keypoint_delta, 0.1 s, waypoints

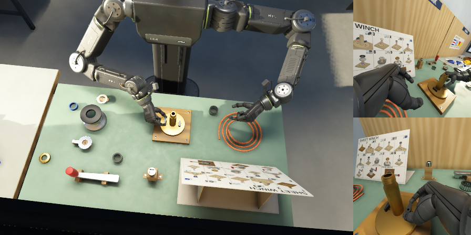R -14 981 426, 71 70 -8, -10 -1 -99, 13, tips 13 21 104, 12 56 105, 6 37 59, -8 34 52, -18 33 48. L 266 869 421, -77 57 28, 34 1 94, 25, tips 13 -13 105, 13 -65 106, 6 -37 62, -8 -34 55, -18 -33 50. Camera 1819, 4 91 41, 100 -4 0

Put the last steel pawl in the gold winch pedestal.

R502500501496501484498501511t500503500i501496499m500500500r500500500l500500501 L500500500501500503498500495t500501500i500500500m500500500r500500500l500500500
